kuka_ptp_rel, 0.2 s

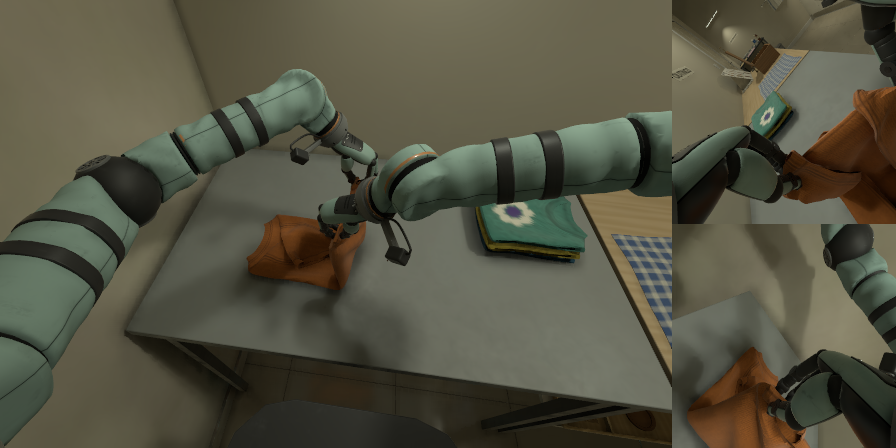R joints 97 41 -93 110 76 -38 28, 431 55 176, 22 2 -98, 13 99 5, 2, tips 13 32 104, 18 48 105, 0 46 105. L joints 74 35 -55 72 116 -77 -23, 566 34 174, 8 1 -100, -7 100 0, 1, tips 15 -34 104, 19 -47 105, 8 -47 105. Torso joints 274. Base. Head 8 46. Camera 122 11 595, 62 10 -78, 14 -99 -1

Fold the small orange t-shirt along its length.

R: PTP_REL {A1 0.57, A2 -4.47, A3 0.48, A4 -3.79, A5 0.56, A6 -1.06, A7 1.68}
R: GRIP(0.0)
L: PTP_REL {A1 -1.30, A2 2.35, A3 1.07, A4 0.17, A5 2.10, A6 -1.39, A7 -1.44}
L: GRIP(0.0)
L: SET_thumb({thumb_x -1.5, thumb_y 10.1, thumb_z 8.6})
L: SET_index({index_x 0.5, index_y -7.0, index_z 4.5})
L: SET_middle({middle_x -0.6, middle_y -4.1, middle_z 3.0})
